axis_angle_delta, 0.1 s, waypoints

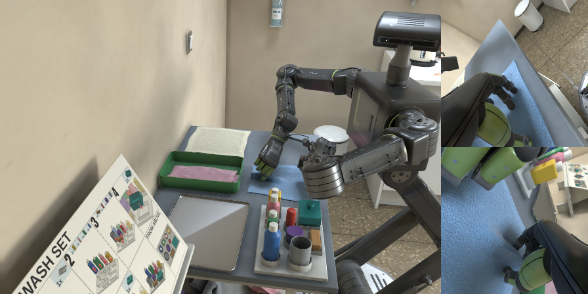R 409 -89 15, 44 -11 -89, 23 97 -1, 15, tips 15 27 123, 16 69 124, 6 43 69, -10 40 62, -21 40 56. L 243 -46 16, 19 -6 -98, 23 97 -2, 61, tips 15 -2 124, 24 -92 125, 6 -65 125, -10 -40 66, -21 -39 59. Base. Camera 639 1171 818, -5 -88 -47, -100 5 1

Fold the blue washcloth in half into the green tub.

right position: -0.1 -0.2 -0.2; rotation: -0.33 0.76 0.56 0.6; gripper: 0.0; thumb: 0.1 1.3 -0.2; index: 0.1 -1.6 -0.3; middle: 0.0 0.0 -0.4; ring: 0.0 0.0 -0.3; little: 0.0 0.0 -0.3
left position: 0.0 0.1 -0.2; rotation: 0.60 -0.50 0.62 0.9; gripper: 5.7; thumb: 0.1 0.0 0.0; index: 0.1 0.2 0.0; middle: 0.0 0.7 0.0; ring: 0.0 0.0 0.0; little: 0.1 0.0 -0.1
base: 0.0 0.0 0.0
